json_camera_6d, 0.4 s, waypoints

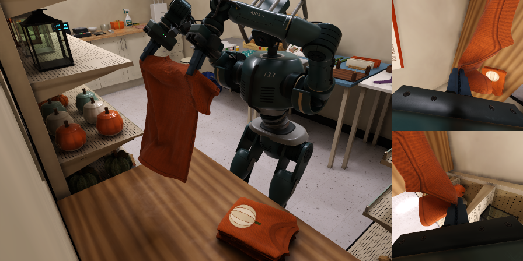R -184 -258 967, -63 75 22, -61 -30 -74, 2. L -12 -169 785, -41 91 -4, 62 31 72, 3. Base. Camera 1551, -6 -87 -49
{"right": {"position": [-0.184, -0.258, 0.967], "rotation": [0.483, 0.596, -0.641, -0.608, -0.298, -0.736], "gripper": 0.002}, "left": {"position": [-0.012, -0.169, 0.785], "rotation": [-0.671, -0.268, 0.691, 0.620, 0.308, 0.722], "gripper": 0.003}, "base": [0.000, 0.000, 0.000]}

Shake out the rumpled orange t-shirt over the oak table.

{"right": {"position": [-0.229, -0.194, 0.957], "rotation": [0.484, 0.602, -0.635, -0.615, -0.283, -0.736], "gripper": 0.000}, "left": {"position": [-0.056, -0.105, 0.775], "rotation": [-0.672, -0.266, 0.691, 0.627, 0.294, 0.722], "gripper": 0.000}, "base": [0.000, 0.000, 0.000]}
